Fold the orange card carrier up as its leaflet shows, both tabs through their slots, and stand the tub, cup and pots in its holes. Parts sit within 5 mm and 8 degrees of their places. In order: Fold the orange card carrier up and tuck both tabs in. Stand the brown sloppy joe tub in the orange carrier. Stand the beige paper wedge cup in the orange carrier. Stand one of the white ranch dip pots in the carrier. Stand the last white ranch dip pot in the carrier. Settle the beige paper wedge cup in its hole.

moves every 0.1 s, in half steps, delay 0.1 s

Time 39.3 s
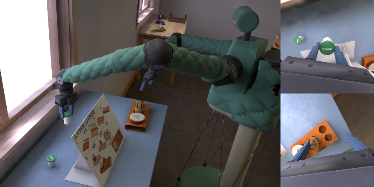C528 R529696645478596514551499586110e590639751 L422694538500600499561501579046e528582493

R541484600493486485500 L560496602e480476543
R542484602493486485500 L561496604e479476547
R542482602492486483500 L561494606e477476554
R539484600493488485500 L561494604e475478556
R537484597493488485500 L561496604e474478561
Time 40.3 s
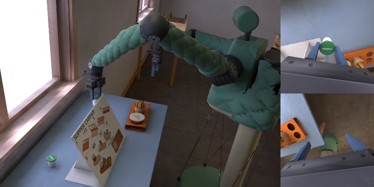C528 R546690691499600500531500595110e629637786 L452694591500600499561501579046e524563516

L576496590e481484565
L583496583e480502541
R504498499 L590496577e479522517
L595494574e479524515
L600496569e477524519
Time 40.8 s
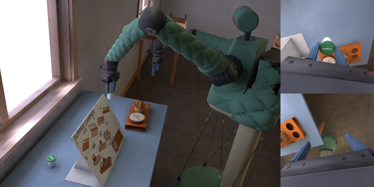C528 R546690692500600500531500595110e630636786 L473695613500600500561501579046e522558527

L600496569e477518527
L604496568e475522528
L601496565e475522536
L601500565e469528539
L601506565e466528550
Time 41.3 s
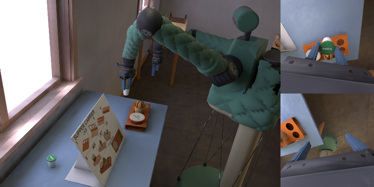C528 R546690692500600500531500595110e630637786 L498694630499600499561501579046e519560531

L594524560e459542556
L582542550e457548560
L554562532e457554560
L521570514
L504566501
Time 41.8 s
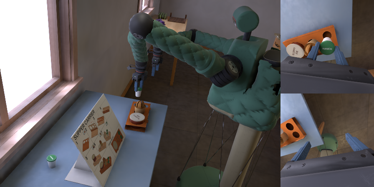C528 R546690692500600500531500595110e630637786 L517705642500600499561501579046e511568543

L502548500
L502524500
L504506499
hold
hold
